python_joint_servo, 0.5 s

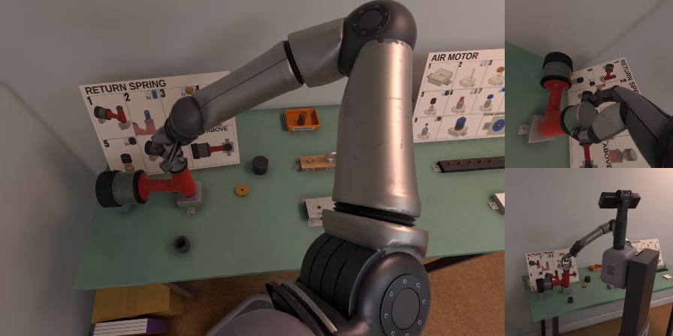R joints 129 43 38 116 69 34 -118, 507 -104 222, -1 0 -100, 94 33 -1, 42, tips 12 11 105, 20 66 106, 5 66 106, -8 34 55. Torso joints 835. Base. Head -37 57. Camera 108 -45 715, 44 -33 -84, -60 -80 0
arm.servo_j([2.243, 0.758, 0.658, 2.020, 1.213, 0.588, -2.051])
arm.gripper.move(0.042)
arm.move_thumb(0.012, 0.011, 0.105)
arm.move_index(0.020, 0.066, 0.106)
arm.move_middle(0.005, 0.066, 0.106)
arm.move_ring(-0.008, 0.034, 0.055)
torso.move(0.835)
base.move(0.000, 0.000, 0.000)
head.move(-0.648, 0.990)

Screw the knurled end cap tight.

arm.servo_j([2.181, 0.587, 0.763, 2.020, 1.153, 1.060, -1.281])
arm.gripper.move(0.023)
arm.move_thumb(0.016, 0.053, 0.089)
arm.move_index(0.018, 0.042, 0.099)
arm.move_middle(0.004, 0.045, 0.098)
arm.move_ring(-0.008, 0.034, 0.053)
head.move(-0.646, 0.989)
